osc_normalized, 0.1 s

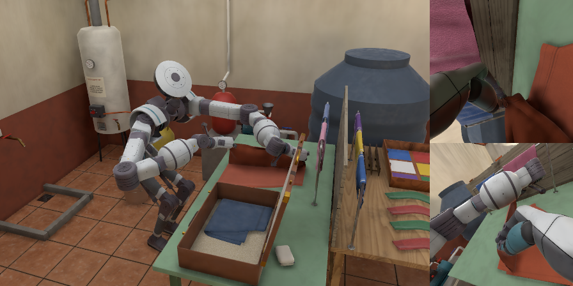R 573 -8 185, -16 87 -47, 98 18 -1, 0, tips 19 49 153, 31 61 154, 4 64 156. L 974 116 126, -9 86 -50, -99 -11 0, 0, tips 21 -45 154, 30 -63 155, 5 -58 153. Base. Camera 1442 -1709 1114, -45 78 -44, 87 49 -2

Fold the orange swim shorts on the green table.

[0.010, -0.062, -0.059, 0.000, 0.000, 0.000, 1.00, 0.000, 0.000, 0.000, 0.000, 0.000, 0.000, 0.000, 0.000, 0.000, 0.007, -0.032, -0.035, 0.000, 0.000, 0.000, 1.00, 0.000, 0.000, 0.000, 0.000, 0.000, 0.000, 0.000, 0.000, 0.000, 0.000, 0.000, 0.000]
